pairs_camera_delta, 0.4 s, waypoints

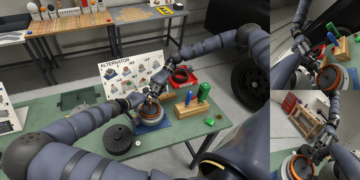R 116 27 825, -22 85 49, -66 25 -71, 25, tips 15 26 124, 24 67 125, 6 67 126, -10 40 66, -21 39 60. L 41 86 775, 29 43 85, -62 76 -18, 25, tips 15 -26 124, 23 -67 126, 6 -67 126, -10 -40 66, -22 -39 59. Base. Camera 804, -4 -70 -71

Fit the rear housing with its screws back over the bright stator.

R: position x=+0 y=+0 z=+0 grip=+1 thumb thumb_x=+0 thumb_y=+0 thumb_z=+0 index index_x=-1 index_y=+1 index_z=+0 middle middle_x=+0 middle_y=+1 middle_z=+0 ring ring_x=+0 ring_y=+0 ring_z=+0 little little_x=+1 little_y=+0 little_z=+0 | L: position x=+0 y=+0 z=+0 grip=+1 thumb thumb_x=+0 thumb_y=+0 thumb_z=+0 index index_x=+0 index_y=+0 index_z=+0 middle middle_x=+0 middle_y=+0 middle_z=+0 ring ring_x=+0 ring_y=+0 ring_z=+0 little little_x=+1 little_y=+0 little_z=-1 | base forward=+10 left=+0 turn_left=+0.2
